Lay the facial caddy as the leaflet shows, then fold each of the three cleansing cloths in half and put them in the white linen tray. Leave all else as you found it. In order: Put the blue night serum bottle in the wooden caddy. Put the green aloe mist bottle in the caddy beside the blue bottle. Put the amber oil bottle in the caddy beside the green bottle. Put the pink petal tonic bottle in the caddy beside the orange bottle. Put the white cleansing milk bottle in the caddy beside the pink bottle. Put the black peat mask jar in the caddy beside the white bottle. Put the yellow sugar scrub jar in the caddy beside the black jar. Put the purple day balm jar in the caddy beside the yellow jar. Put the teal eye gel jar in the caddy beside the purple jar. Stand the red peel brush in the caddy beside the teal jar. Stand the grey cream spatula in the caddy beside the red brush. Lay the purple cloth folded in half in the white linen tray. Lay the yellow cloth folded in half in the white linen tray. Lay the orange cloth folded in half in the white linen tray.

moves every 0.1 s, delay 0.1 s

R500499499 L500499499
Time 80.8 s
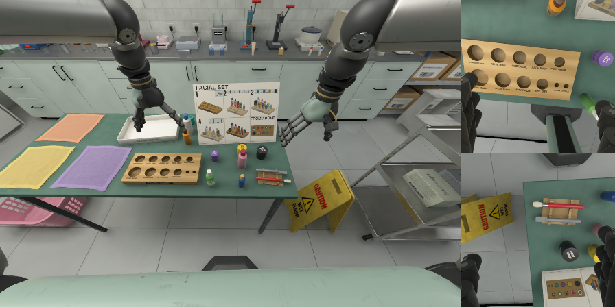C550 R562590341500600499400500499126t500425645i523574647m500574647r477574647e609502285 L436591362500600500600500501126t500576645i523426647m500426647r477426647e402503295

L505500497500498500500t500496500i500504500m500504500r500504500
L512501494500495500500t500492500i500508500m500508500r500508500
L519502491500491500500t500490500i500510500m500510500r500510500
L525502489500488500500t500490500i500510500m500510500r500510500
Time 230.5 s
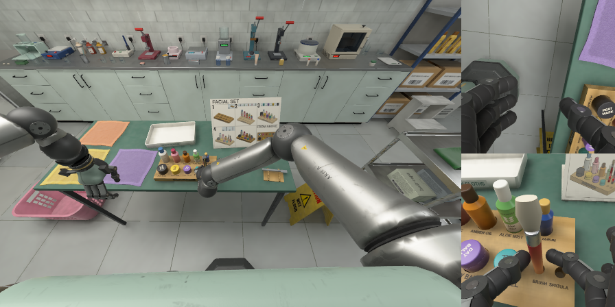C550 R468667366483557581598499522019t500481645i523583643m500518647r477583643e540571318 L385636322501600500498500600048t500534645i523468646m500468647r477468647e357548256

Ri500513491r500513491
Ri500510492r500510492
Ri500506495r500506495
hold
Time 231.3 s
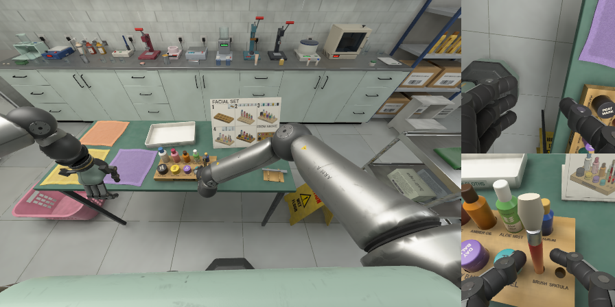C550 R468667366483556581598499522026t500477645i523602630m500521647r477602630e540571318 L385636322501600500498500600048t500534645i523468646m500468647r477468647e357548256

hold
hold
hold
hold
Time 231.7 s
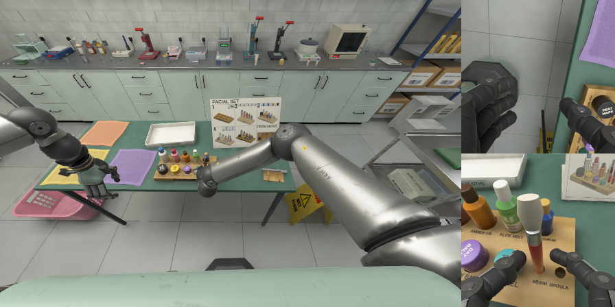C550 R468667366483556581598499522026t500477645i523602629m500521647r477602629e540571318 L385636322501600500498500600048t500534645i523468646m500468647r477468647e357548256

hold
R503498493
R504496486
R506495479
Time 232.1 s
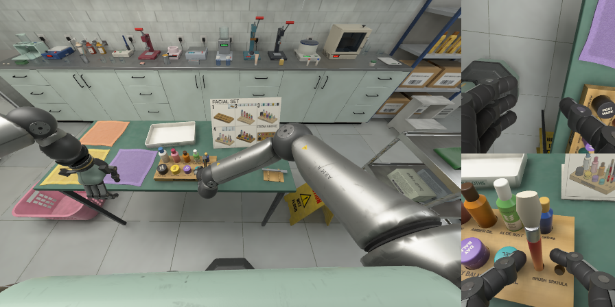C550 R468667364483557581598499522026t500477645i523602629m500521647r477602629e540571318 L385636322501600500498500600048t500534645i523468646m500468647r477468647e357548256

R509493475
R519491476
R528489481
R534489491498503502500
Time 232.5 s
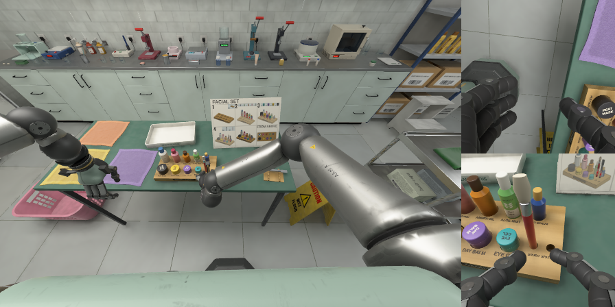C550 R474663354482557581598499522026t500477645i523602629m500521647r477602629e546573319 L385636322501600500498500600048t500534645i523468646m500468647r477468647e357548257

R535491499495506504500
R533492503492508507500
R528492503491510509500
R524493502490511509500
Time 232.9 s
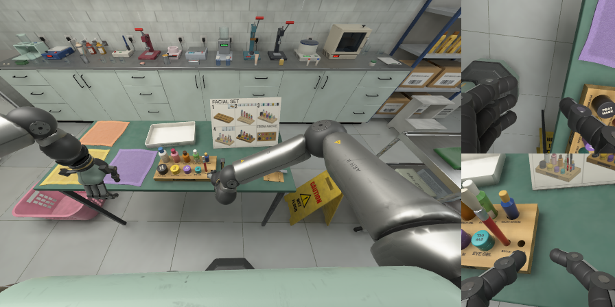C550 R488660354485562577599509512026t500477645i523602629m500521647r477602629e561571320 L385636322501600500498500600048t500534645i523468646m500468647r477468647e356548257

R523494502490511509500
R523494503490511509500
R521495502490511509500e527507493
R520496502490511509500
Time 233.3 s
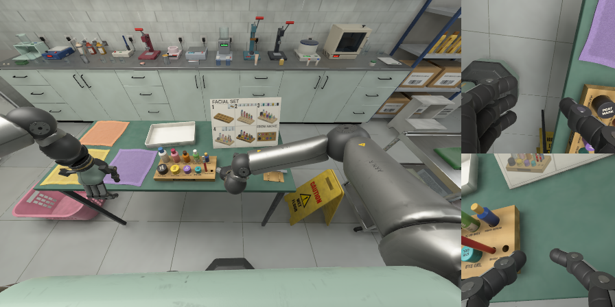C550 R498658355488572569597523493026t500477645i523602629m500521647r477602629e576573318 L385636322501600500498500600048t500534645i523468646m500468647r477468647e356548256

R520497503490511509500
R519497503490511509500
R519498503489511509500
R519498504489511509500
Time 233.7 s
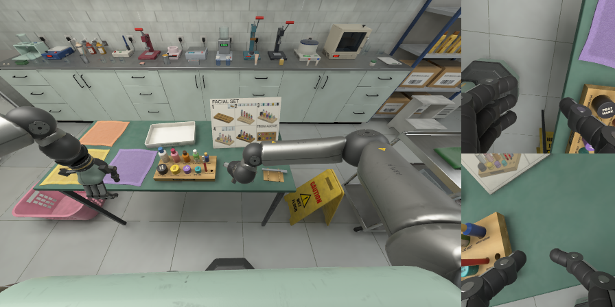C550 R506657356489580559590533473026t500477645i523602629m500521647r477602629e586574314 L385635322501600500498500600048t500534645i523468646m500468647r477468647e356548256

R519499504490511509500
R519499503490511510500
R518498503490511510500
R518498503489511509500
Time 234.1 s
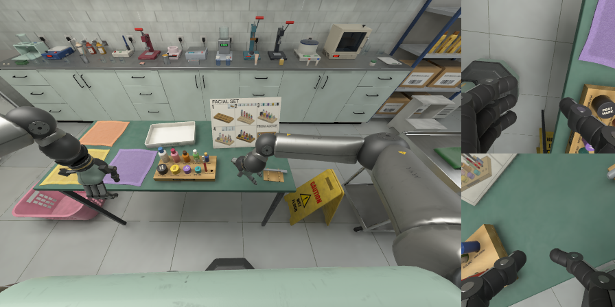C550 R515656358485587547577540450026t500477645i523602629m500521647r477602629e597574310 L385635322501600500498500600048t500534645i523468646m500468647r477468647e356548256

R518499503490511509500
R519499504490511509500
R518499504490511509500
R519499503489511510500
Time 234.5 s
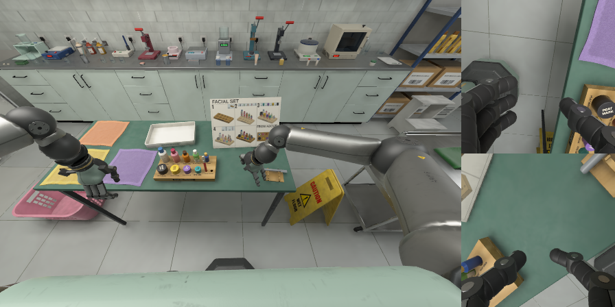C550 R521656359481591537563540434026t500477645i523602629m500521647r477602629e602574307 L385635322501600500498500600048t500534645i523468646m500468647r477468647e356548256

R519499503489511510500
R519499503490511509500
R519500503490511509500
R519499504490511509500
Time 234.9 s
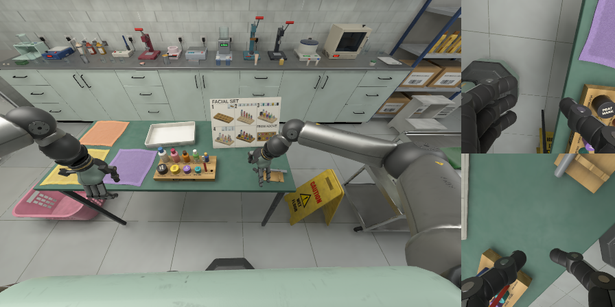C550 R529656360473593526545536418026t500477645i523602629m500521647r477602629e608574302 L385635322501600500498500600048t500534645i523468646m500468647r477468647e356548256

R520499504490511510500
R520499503490510510500
R521500503490511509500
R521499504490511509500
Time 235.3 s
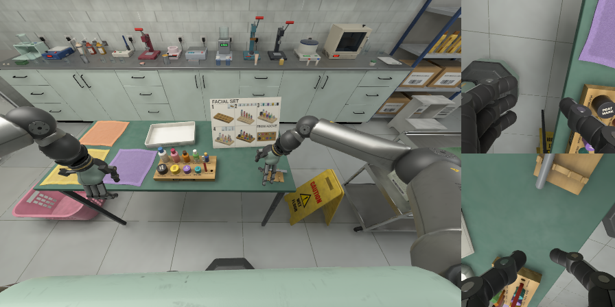C550 R537656362463591518526528407026t500477645i523602629m500521647r477602629e613574298 L385635322501600500498500600048t500534645i523468646m500468647r477468647e356548256

R521500503490511509500
R522500503490511510500
R524500504490511510500
R526499505489511509500
